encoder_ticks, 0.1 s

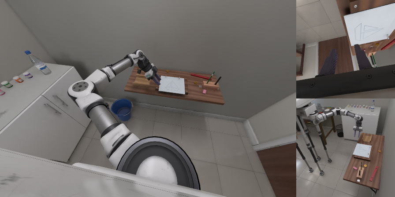R joints -61 92 93 86 -130 -72 -108, 783 35 140, 0 -64 -77, 100 0 -1, 40. Torso joints 625. Base. Camera 244 14 626, 60 11 -79, 18 -98 0
1351,3090,3109,3032,572,1230,820,40,625,0,0,2048

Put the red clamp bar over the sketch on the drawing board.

1355,3089,3111,3028,573,1230,821,40,625,6,-5,2048
